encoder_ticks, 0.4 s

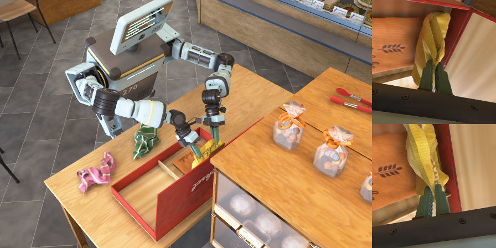R joints 137 16 -126 91 -96 43 -11, 620 -51 174, 49 17 -85, 87 0 50, 8. L joints 103 31 -79 96 62 -66 -28, 615 71 174, 49 -31 -82, 86 0 51, 7. Torso joints 433. Base. Camera 1422 -820 1433, -54 47 -69, 67 74 -2
3612,2227,610,3086,955,2534,1920,8,3218,2400,1145,3142,2755,1298,1730,7,433,0,0,2048

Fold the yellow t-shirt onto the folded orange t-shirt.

3583,2248,622,3160,851,2558,2019,8,3182,2427,1129,3218,2701,1302,1788,4,434,0,0,2048
